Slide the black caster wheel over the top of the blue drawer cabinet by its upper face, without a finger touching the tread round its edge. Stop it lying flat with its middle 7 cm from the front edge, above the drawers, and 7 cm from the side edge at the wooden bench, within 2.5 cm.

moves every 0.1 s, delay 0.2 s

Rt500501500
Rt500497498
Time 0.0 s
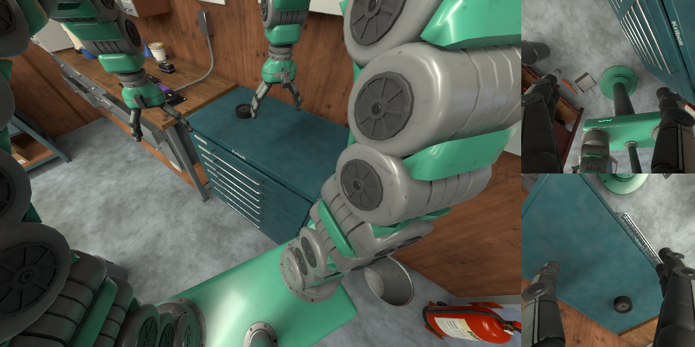C553 R511581377500600500402500479126t500425646i512574647m488574647e528500317 L425588360500600500598500521126t500575645i512426647m488426647e432507298

Rt500510504
Rt500522507
Rt500522507
Rt500526504
Rt500529501
Rt500528499
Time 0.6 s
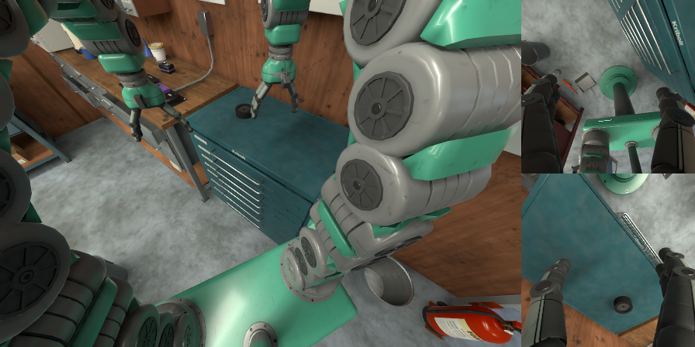C553 R511581377500600500402500479114t500442651i512574647m488574647e528500317 L425588360500600500598500521126t500575645i512426647m488426647e432507298

Rt500527496
Rt500527493
Rt500526490
Rt500525488
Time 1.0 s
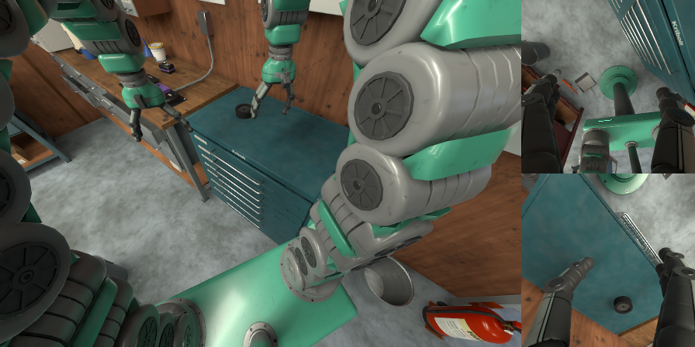C553 R511581377500600500402500479081t500475652i512574647m488574647e528500317 L425588360500600500598500521126t500575645i512426647m488426647e432507298

Rt500523485
Rt500521483
R500502503500501500500t500519482
R499504507500503501500t500513483
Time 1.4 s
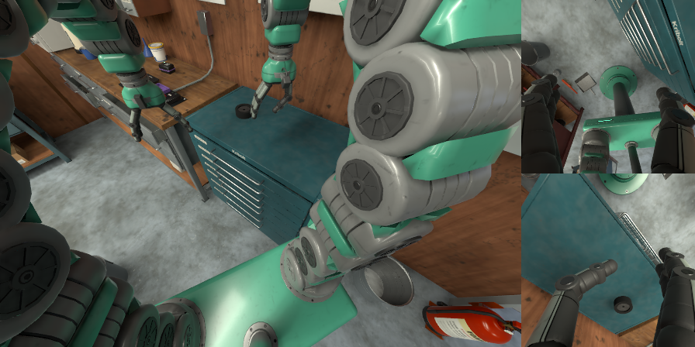C553 R511581377500600500402500479050t500507638i512574647m488574647e528500317 L425588360500600500598500521126t500575645i512426647m488426647e432507298

R499509515501506502500t500508485
R498514524501510503500t500504489
R497518532501513503500t500502493
R495520537502515504500t500501495
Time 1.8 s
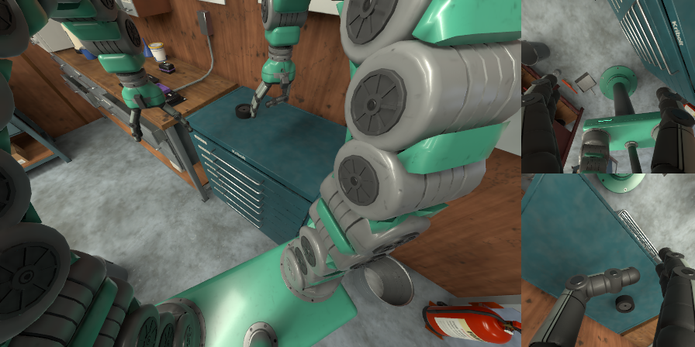C553 R511583381498600501401498485030t500527615i512574647m488574647e528502322 L425588360500600500598500521126t500575645i512426647m488426647e432507298

R494522539502516505500t500500495
R494524540502517505500t500500496
R493523541503517505500t500500497
R492523542503517505500
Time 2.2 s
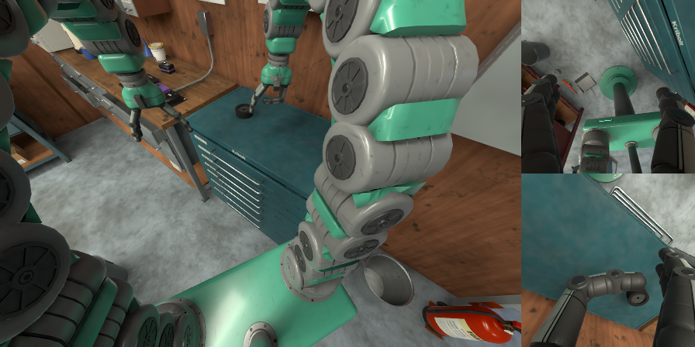C553 R509591394494600502400494504029t500528608i512574647m488574647e527506333 L425588360500600500598500521126t500575645i512426647m488426647e432507298

R492523542503517505500
R490522542503517504500
R490524542503517504500
R489524541503517505500
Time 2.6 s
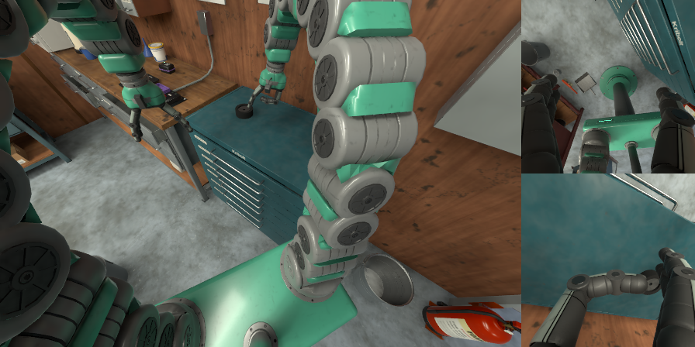C553 R506600411488599506405487528029t500528605i512574647m488574647e527513347 L425588359500600500598500521126t500575645i512426647m488426647e432507298

R489523541503516505500
R488522542503516505500t500500499
R488520539503516505500
R489520536502515504500
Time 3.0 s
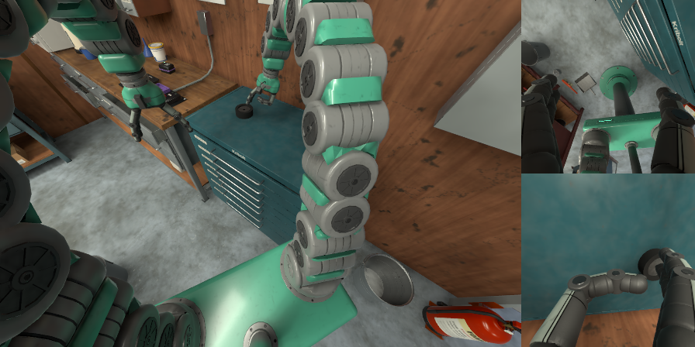C553 R502610429484598512415481549029t500528605i512574647m488574647e524522361 L425588360500600500598500521126t500575645i512426647m488426647e432507298

R490515531502512503500
R491513527502510503500
R493510520502507502500
R495506513502505502500
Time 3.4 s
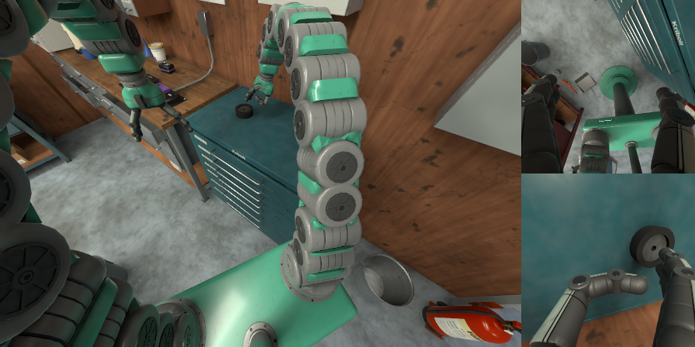C553 R498619445482597517429475566029t500528604i512574647m488574647e521533375 L425588359500600500598500521126t500575645i512426647m488426647e432507298

R497503507
hold
Rt500500499
hold
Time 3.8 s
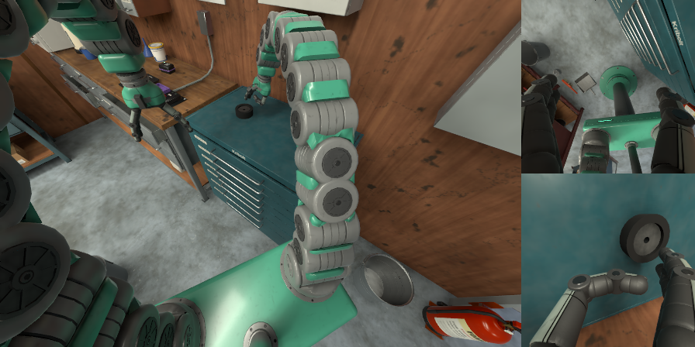C553 R496621450481596520434473570029t500528604i512574647m488574647e521535377 L425588360500600500598500521126t500575645i512426647m488426647e432507298

hold
R499505501
R498512503
R496521504
R496529505
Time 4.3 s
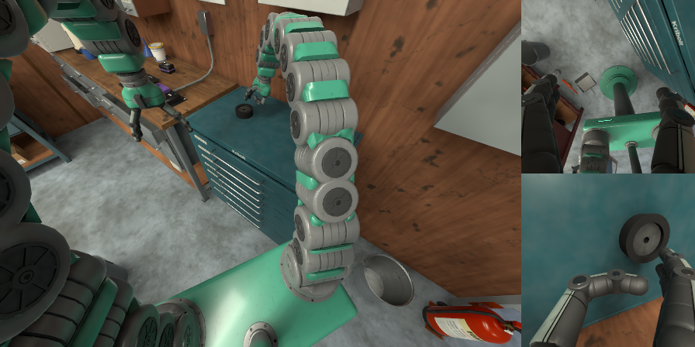C553 R496623450481596520434472570029t500528603i512574647m488574647e521535377 L425588360500600500598500521126t500575645i512426647m488426647e432507298

R497530504
R499523502
R500515500
R500511500
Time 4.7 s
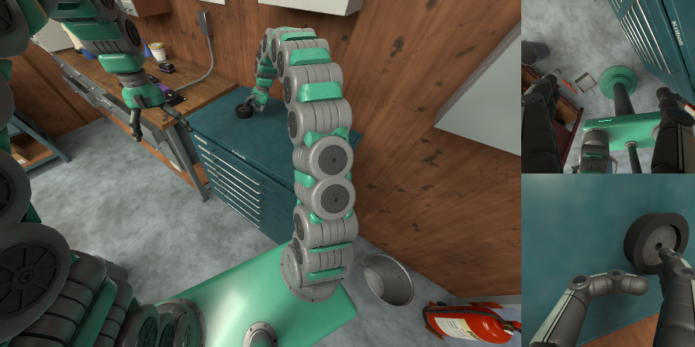C553 R494634452481596519434473570029t500528603i512574647m488574647e519541381 L425588359500600500598500521126t500575645i512426647m488426647e432507298

R500508501
R500508501i500498501m500497501
R497507500499501499500i500497502
R492507499
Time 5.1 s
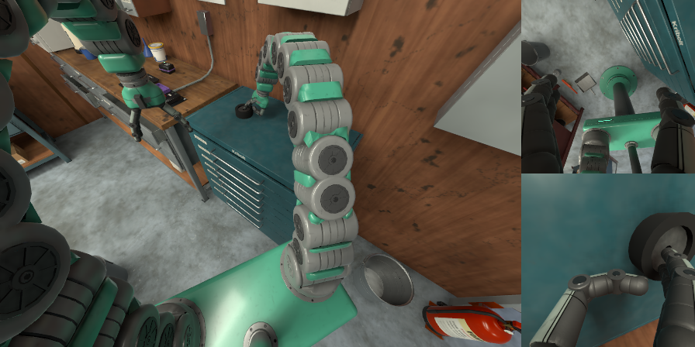C553 R494637452480596521434471569031t500528603i512576646m488576646e520543382 L425588360500600500598500521126t500575645i512426647m488426647e432507298

R486506498
R481506497
R480506497i500495501
R482506497
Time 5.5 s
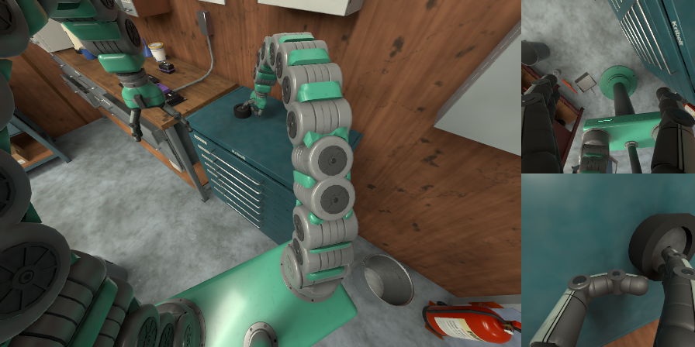C553 R491637452479595523435469570032t500528603i512577646m488576645e518543381 L425588360500600500598500521126t500575645i512426647m488426647e432507298

R487506497
R493505498
hold
hold
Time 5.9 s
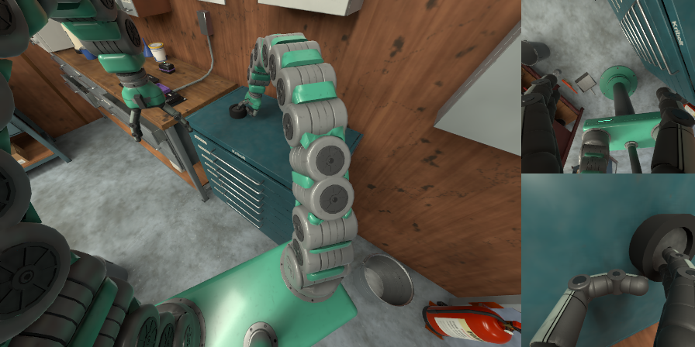C553 R485638451479595523436469570032t500528603i512577645m488577645e514544380 L425588360500600500598500521126t500575645i512426647m488426647e432507298

R497506498
R489507497
R477509496
R463509494
R452509492
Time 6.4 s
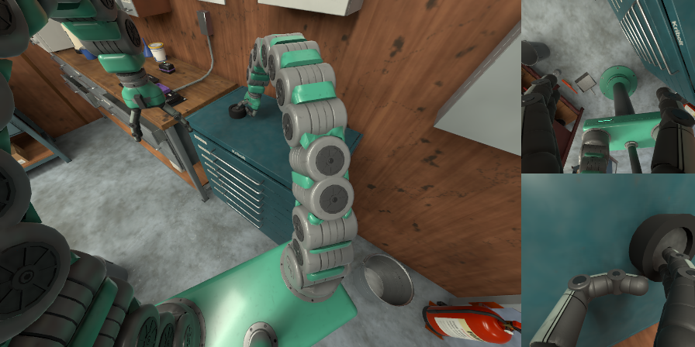C553 R484638451479595523436469570032t500528603i512577645m488577645e513544380 L425588360500600500598500521126t500575645i512426647m488426647e432507298

R446509491
R445508491
R444508490
R445508490
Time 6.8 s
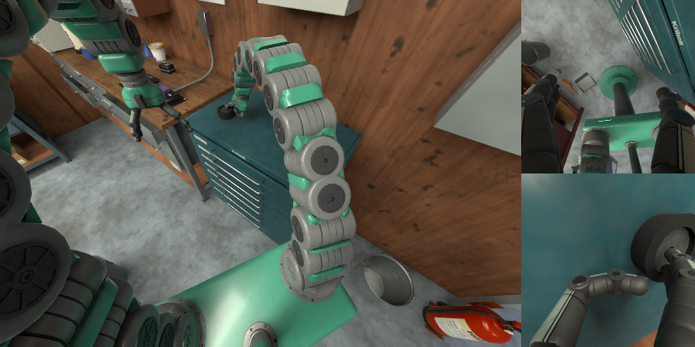C553 R468638449479595523436468570035t500528603i512580643m488580644e501545379 L425588360500600500598500521126t500575645i512426647m488426647e432507298

R447508490
R452508491
R461508493
R472507495
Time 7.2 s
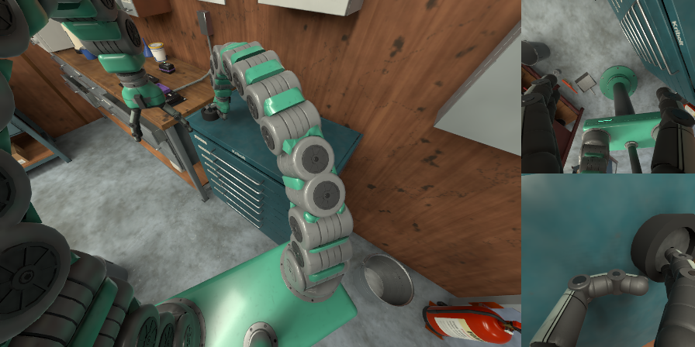C553 R447638446479595523436469570035t500528603i512580643m488580644e487549377 L425588360500600500598500521126t500575645i512426647m488426647e432507298

R485503497
R492498498
R497488499
R499477498t500500501i500495502m500496502
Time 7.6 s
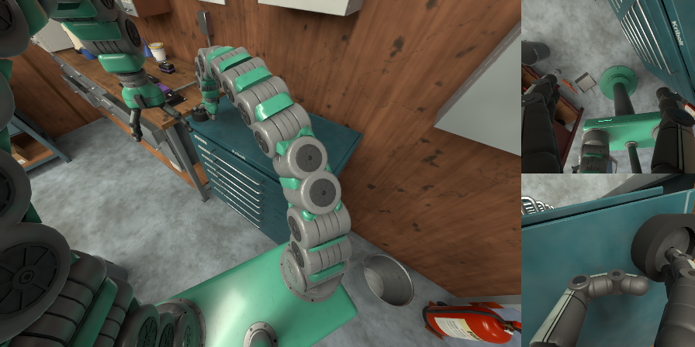C553 R435638444479595523436469570034t500528603i512579644m488579644e480552376 L425588360500600500598500521126t500575645i512426647m488426647e432507298

R503465497i500497501m500497501
R507458493 L500500500
R510457490
R513463486t500500499
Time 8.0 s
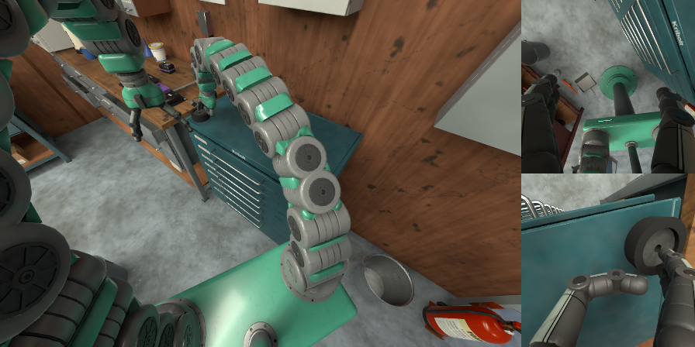C553 R435630443481596521435472570028t500528604i512573646m488574647e481548376 L425588360500600500598500521126t500575645i512426647m488426647e432507298

R513473486
R511483489
R506492494t500500501
Rt500500501
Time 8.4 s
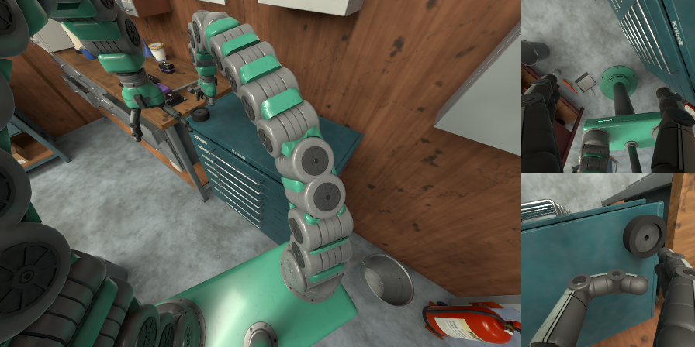C553 R440614438481596521434472570027t500528604i512572647m488572647e485538370 L425588360500600500598500521126t500575645i512426647m488426647e432507298

Rt500499499
hold
Rt500489516i500478502m500480502
Rt500452540i500474500m500477501
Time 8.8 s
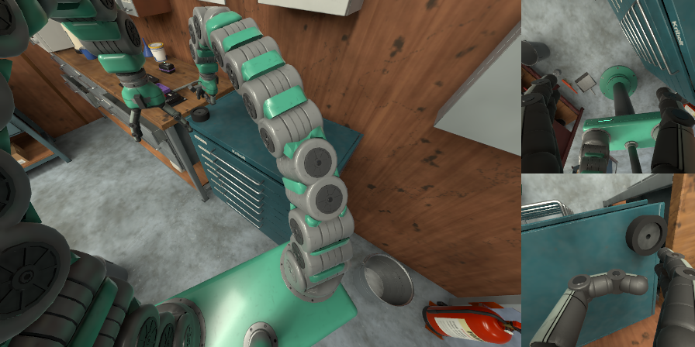C553 R442612436481596520434472570028t500528603i512572647m488572647e486536368 L425588359500600500598500521126t500575645i512426647m488426647e432507298

Rt500429539i500484499m500487499
Rt500429524i500502498m500500498
Rt500451507i500513500m500511499
Rt500469500i500513500m500512500
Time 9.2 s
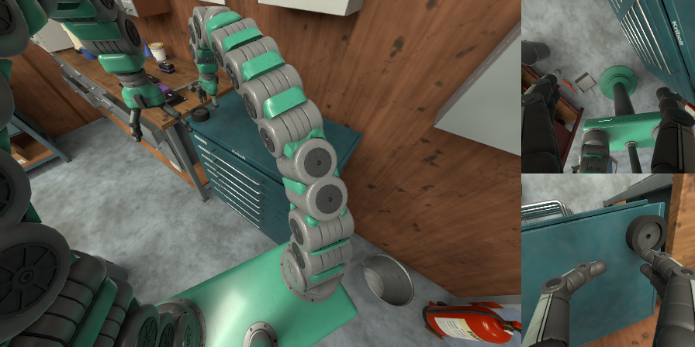C553 R442612437481596520434472570059t500476644i512550647m488553648e486536368 L425588359500600500598500521126t500575645i512426647m488426647e432507298

Rt500476499i500516500m500517500
Rt500486499i500510500m500512499
hold
Rt500497500i500504500
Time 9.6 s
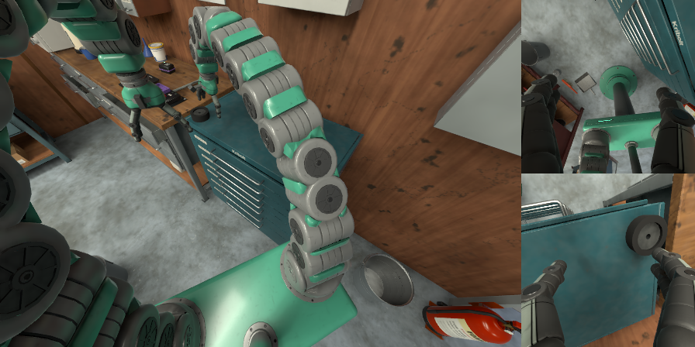C553 R442612437481596520434472570122t500430646i512568647m488570647e486536368 L425588360500600500598500521126t500575645i512426647m488426647e432507298

Rt500497499m500501500
hold
hold
hold
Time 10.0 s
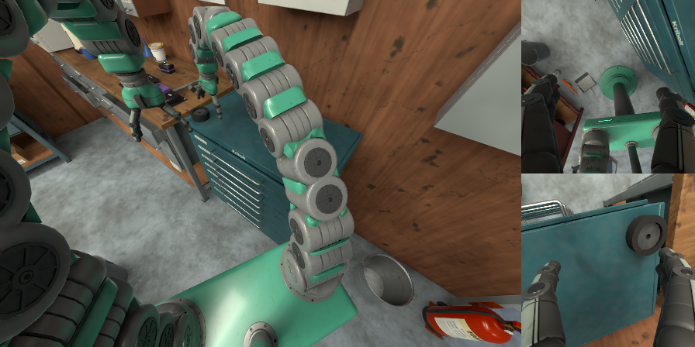C553 R442612437481596520434472570126t500426646i512574647m488574646e486536368 L425588360500600500598500521126t500575645i512426647m488426647e432507298

hold
hold
hold
hold
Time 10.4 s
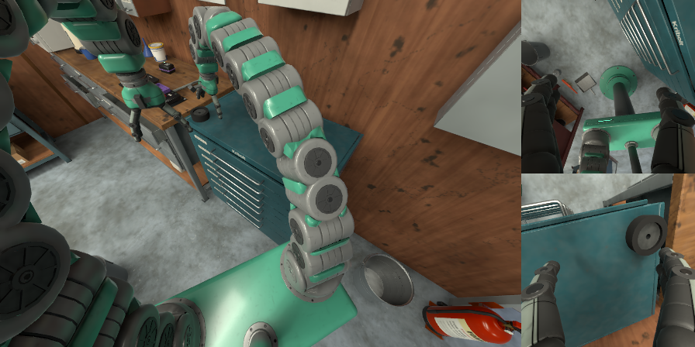C553 R442612437481596520434472570126t500425645i512574647m488574647e486536368 L425588359500600500598500521126t500575645i512426647m488426647e432507298

hold
hold
hold
hold
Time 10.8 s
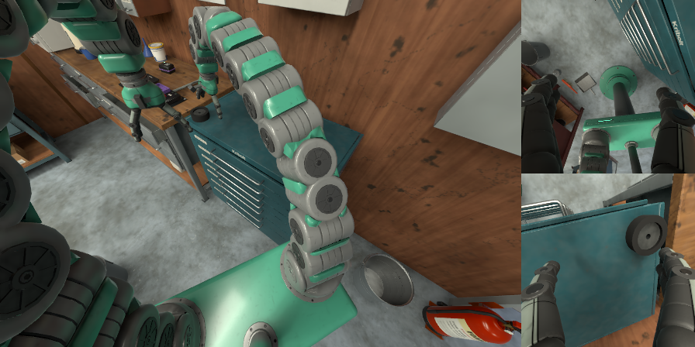C553 R442612437481596520434472570126t500425645i512574647m488574647e486536368 L425588360500600500598500521126t500575645i512426647m488426647e432507298

done
